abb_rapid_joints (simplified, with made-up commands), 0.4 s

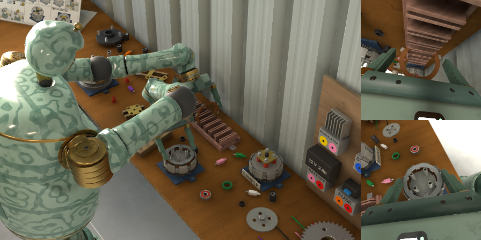R joints 104 -6 -122 80 -134 140 125, 431 -102 74, -11 -76 -64, -99 14 0, 90. L joints 71 10 -49 52 108 -91 -37, 625 22 60, 1 -64 -77, 100 0 1, 110. Torso joints 286. Base. Camera -287 -1234 1363, 41 64 -65, 82 -57 -4
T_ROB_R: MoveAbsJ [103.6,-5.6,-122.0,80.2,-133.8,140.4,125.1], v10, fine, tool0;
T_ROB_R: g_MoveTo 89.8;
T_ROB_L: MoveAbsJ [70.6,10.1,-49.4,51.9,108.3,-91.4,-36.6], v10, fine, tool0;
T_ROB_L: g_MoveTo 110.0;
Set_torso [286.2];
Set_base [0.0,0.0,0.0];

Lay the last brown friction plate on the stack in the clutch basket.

T_ROB_R: MoveAbsJ [103.6,-5.7,-122.0,80.0,-133.7,140.4,125.0], v10, fine, tool0;
T_ROB_R: g_MoveTo 109.8;
T_ROB_L: MoveAbsJ [70.6,10.1,-49.4,51.7,108.4,-91.5,-36.7], v10, fine, tool0;
T_ROB_L: g_MoveTo 87.0;
